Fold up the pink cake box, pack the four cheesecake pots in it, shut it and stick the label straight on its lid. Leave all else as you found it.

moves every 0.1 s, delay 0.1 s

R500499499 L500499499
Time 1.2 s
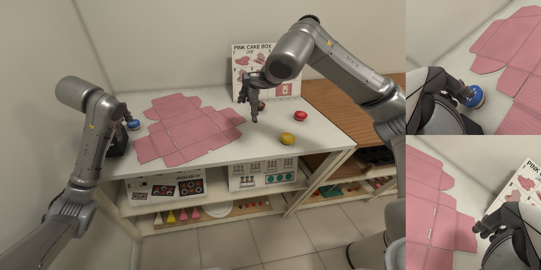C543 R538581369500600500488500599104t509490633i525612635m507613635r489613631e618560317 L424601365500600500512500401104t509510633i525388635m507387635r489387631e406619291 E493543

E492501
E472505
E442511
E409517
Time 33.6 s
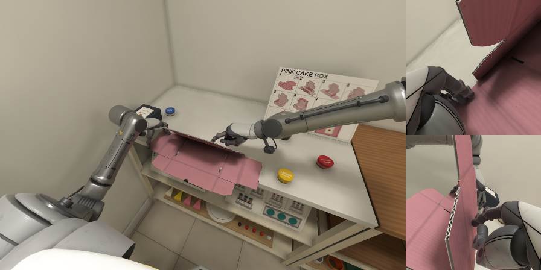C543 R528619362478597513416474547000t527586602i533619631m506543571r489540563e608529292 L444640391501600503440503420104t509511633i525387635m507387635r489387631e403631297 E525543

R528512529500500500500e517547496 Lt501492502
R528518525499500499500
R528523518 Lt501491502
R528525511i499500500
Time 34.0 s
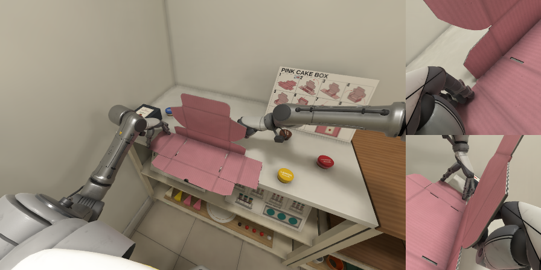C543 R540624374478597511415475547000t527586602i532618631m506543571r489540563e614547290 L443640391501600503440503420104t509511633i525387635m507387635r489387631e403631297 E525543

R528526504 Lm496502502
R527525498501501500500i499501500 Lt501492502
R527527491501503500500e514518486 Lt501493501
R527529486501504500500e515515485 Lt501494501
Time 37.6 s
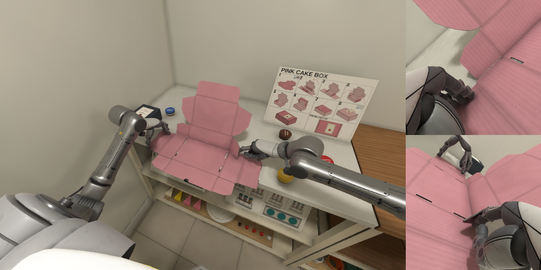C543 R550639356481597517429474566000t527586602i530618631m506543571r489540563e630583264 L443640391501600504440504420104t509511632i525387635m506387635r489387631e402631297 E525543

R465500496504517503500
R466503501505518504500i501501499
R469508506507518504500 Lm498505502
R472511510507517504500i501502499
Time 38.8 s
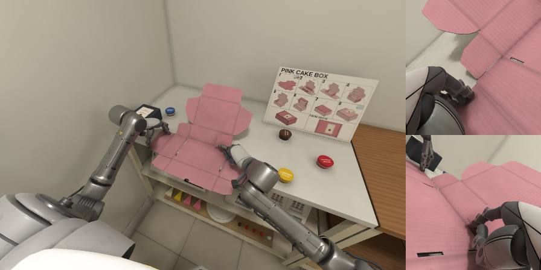C543 R528643360485590541470456585000t527586602i532620631m506543571r489540563e597630253 L444640391501600504440504420104t509511632i525387635m507387635r489387631e403631298 E525543

R516488479496500499500
R520489476495501498500
R517493476496503499500i500499500
R511497477497505499500e508502485
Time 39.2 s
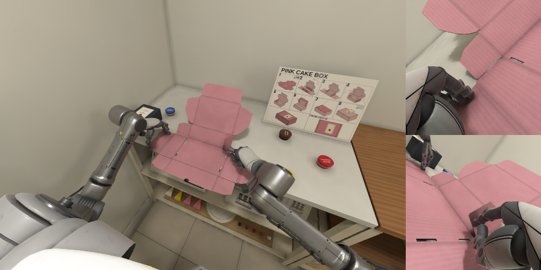C543 R535639350488592537471461587000t527586602i531619631m506543571r489540563e605628247 L443640391501600504440504420104t509511632i525387635m506387635r489387631e403631298 E525543

R505499478498507499500e500507484 L499510499m498506501
R501500479499508499500e493511484 L499507499
R498501479500508500500e489513484 L499498499
R496501479500508500500 L499488499
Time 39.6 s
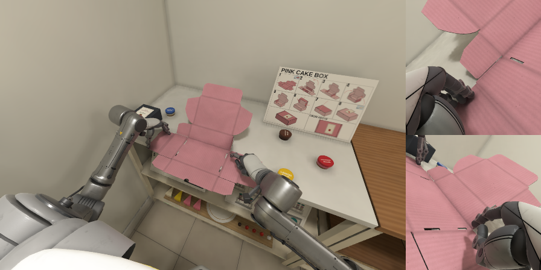C543 R537639341492593537480462590000t527586602i532619631m506543571r489540563e603632240 L443640390501600502440503420104t509509633i525387635m506388635r489387631e403631297 E525543

R493500479502507500500 L502479498499502501500
R489499480503505500500 L507475495500506501500t500502500m501497500
R486499481504505500500 L514482492500511500500t499504500m502495499
R484499482505505500500 L518492490500516500500e501495509
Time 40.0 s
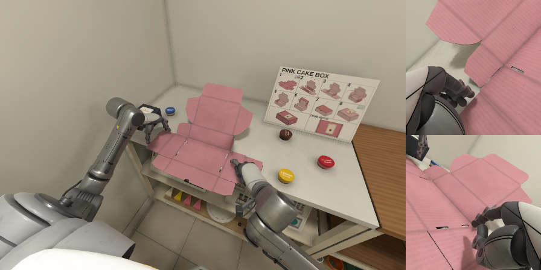C543 R533638333495591541489458590000t527586602i532619631m506543571r489540563e596638232 L446632389500600502434502425104t509509633i525387635m506389636r489387631e401627301 E525543

R482500483506504500500 L520497490500518501500e502496508
R482501483506504500500 L521498489500519501500e501495509
R483501483505504500500 L521498489501519501500e501495509
R483500483505504500500 L521497489501519501500
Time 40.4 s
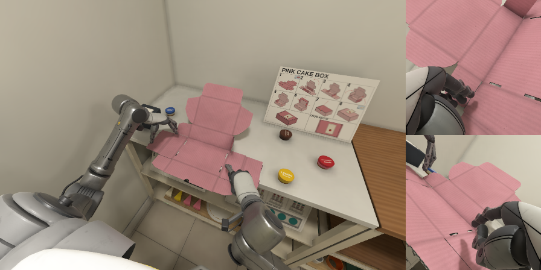C543 R525638326498587549494451587000t527586602i532619631m506543571r489540563e586644225 L455631384499600503416501446104t509510633i525387635m507388635r489387631e402626305 E525543

R482500483506504500500 L522497489500519500500
R483500483506504500500 L522498489500519500500
R483500483506504500500e481506484 L522500489500519500500
R482500483506504501500e482505485 L523500489501519500500
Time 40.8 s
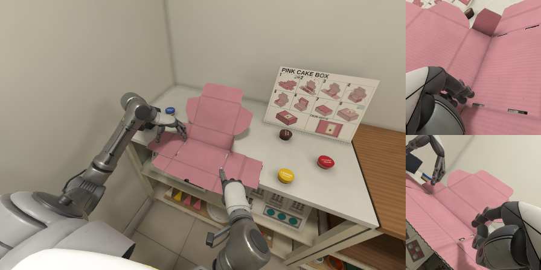C543 R518638320501583556500444583000t527586602i532619631m506543571r489540563e577648217 L464631380499600504404500472104t509510633i525387635m507388635r489387631e403623309 E525543

R482502485506504501500e482505485 L524502490501519500500
R483503486505503500500e484504486 L525503490501519499500
R482506489506501500500e489502489 L524503490500518499500
R481509492506500500500e493501492 L525502490500518499500
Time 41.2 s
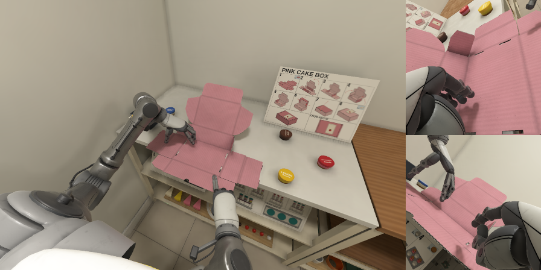C543 R510639314503578563504437578000t527586602i532619631m506543571r489540563e570649211 L474632377501600505400501499104t509510633i525387635m507388635r489387631e406622314 E525543

R481512494506499500500 L525503490501519499500
R482513495506499500500 L525504490501519499500
R482513495506499500500 L522505490501517499500
R482512495507499500500 L519507492501514499500
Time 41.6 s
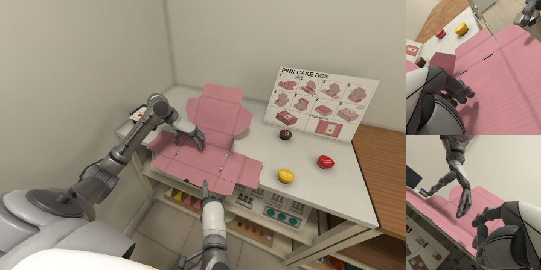C543 R502644313503572570503430572000t527586602i532619631m506543571r489540563e567650209 L484634373503600506404501526104t509510633i525387635m507388635r489387631e412621318 E525543

R481512495507498500500 L512512495500509500500
R482512495506498500500 L506515497500505500500e507506498
R486509497504499500500 L502514498
R491506497503499501500 L501510498
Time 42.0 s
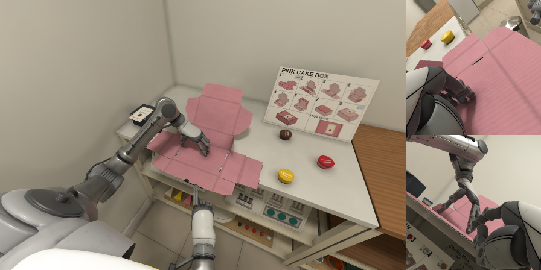C543 R495649312502565576501424565000t527586602i532619631m506543571r489540563e565650209 L488640372504600506406502535104t509510633i525387635m507388635r489387631e414622318 E525543

R496503498 L500507499
L500506499
hold
Lm500499501
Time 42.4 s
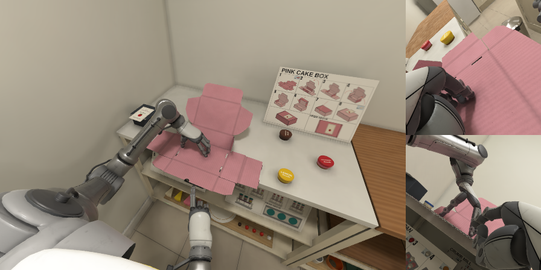C543 R494650312501564577501423564000t527586602i532619631m506543571r489540563e565650210 L488640372505600506406503535104t509511633i525388635m507388634r489387631e414623318 E525543

Lt500498501
Lm500499502
R501499499
R502499499
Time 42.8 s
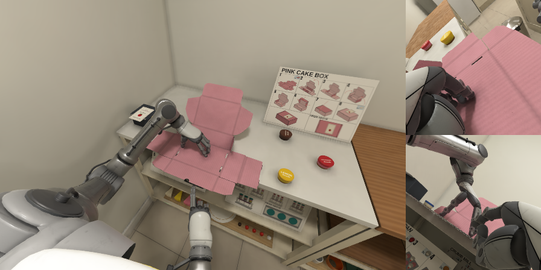C543 R494650312501564577501423564000t527586602i532619631m506543571r489540563e566650210 L488640372506600506406503535104t509511633i525388635m507388635r489387631e414623318 E525543

Lm500498501
hold
hold
R500505501 L500507499m499498501
R499513503501499500500 L500509499
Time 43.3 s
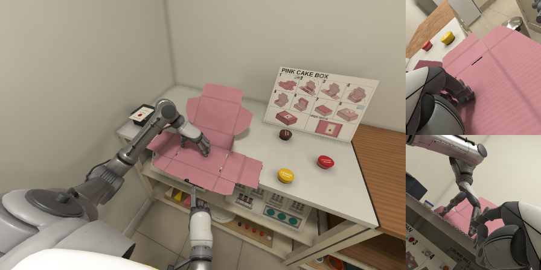C543 R494650312501564577501423564000t527586602i532619631m506543571r489540563e566650210 L488640372506600506406503535104t509511633i525388635m507388635r489387631e414623318 E525543

R499521507502498500500 L500511499
R500525512503497500500e509498517 L501514499
R503518519e508498520 Lt500498501
R506506523e506498519 L500515499t500497501
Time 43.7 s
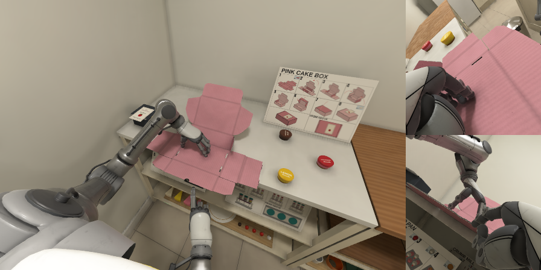C543 R493657315500562578500422562000t527586602i532619631m506543571r489540563e568650215 L488640373506600507406503535104t509511633i525388635m507388635r489387631e415623319 E525543

R507490520498499500500e503499512 Lm499496502
R506478514495499500500 Lt501496501
R508470511492499500500i499502500
R509468512488498500500e494500504
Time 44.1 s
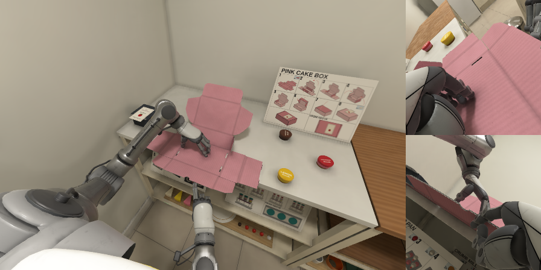C543 R496654323498565576498424565000t527586602i533615632m506543571r489540563e569649220 L488640373507600507407504535104t509512632i525388635m506388635r489387631e415623319 E525543

R512468513485496500500i498505498e496499513 Lt501495501
R513470515483494499500i497504498e501496524 Lm500495501
R515475518483492498500i497506498e511492535
R517480520485490498500i497508497e522487542 Lt501494502
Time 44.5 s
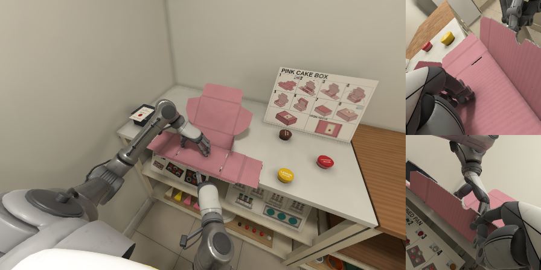C543 R500642328494580560491440580000t527586602i531612633m506543571r489540563e571647230 L488640373506600507407503536104t509512632i525388635m506388635r489387631e415623319 E525543

R519485523486488498500i498509497 Lt501493502
R521489526487486498500i498510497 Lt501492502
R521494527489486497500i498511496
R521499527490487497500i498511496 Lt501493501
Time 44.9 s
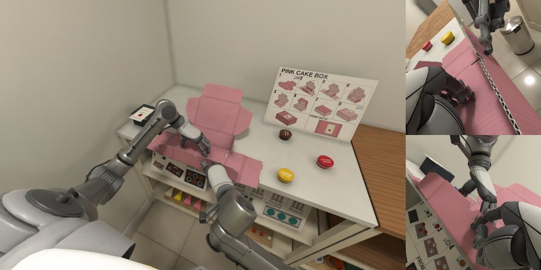C543 R507637337487590541472457586000t527586602i531616632m506543571r489540563e585638248 L488640373506600507406503535104t509511632i525387635m506388635r489387631e414623319 E525543

R516502521493490498500 Lt501495501
R511502514496494499500
R507502507498497500500i498501500 Lm500495502
Ri498499500
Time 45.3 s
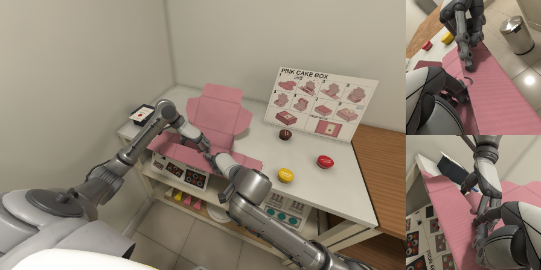C543 R512637343485594532459465584000t527586602i531625629m506543571r489540563e594631255 L488640373506600507406503535104t509511632i525387635m507387635r489387631e414623319 E525543

Ri498497501
R502502501499502500500i498496501 Lm500495501
Ri498498501
R501501498i498497501
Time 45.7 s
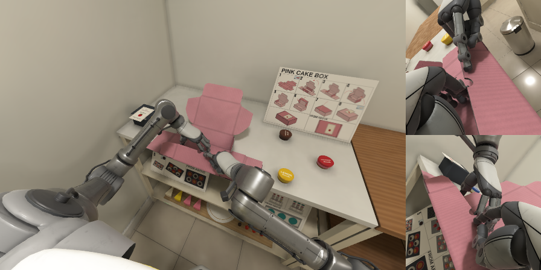C543 R512637343485594531458465584000t527586602i532625628m506543571r489540563e594631255 L488640373506600507406504535104t509511632i525387635m507387636r489387631e414623319 E525543

R500498490497501499500i497493503
R498495482496501498500e501498503
R496494474496501498500i499495502
R496496468i499495502
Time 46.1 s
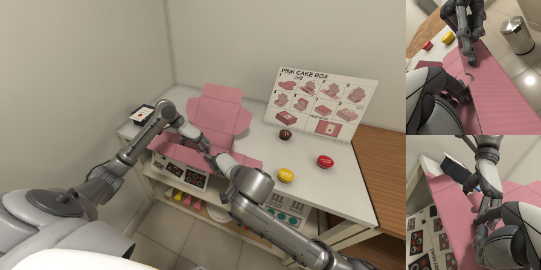C543 R511636339486595529458468585000t527586602i530621630m506543571r489540563e594631255 L488640373506600507406504535104t509511632i525387635m507387636r489387631e414623319 E525543

R499503466498500499500
R503508467 Lm499495500
R505509475i501501500
R505508484
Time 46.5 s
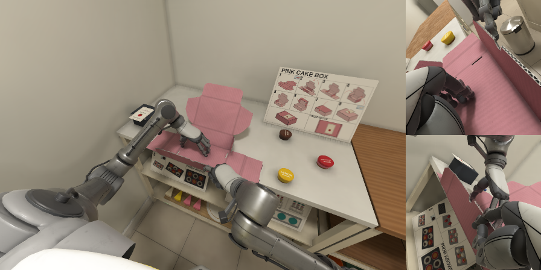C543 R511636325487595527458470586000t527586602i529616632m506543571r489540563e595634248 L488640373506600507406503535104t509511632i525387635m507387635r489387631e414623319 E525543

R503505492i502502499
R501503497499500500500 L500515499
hold
hold
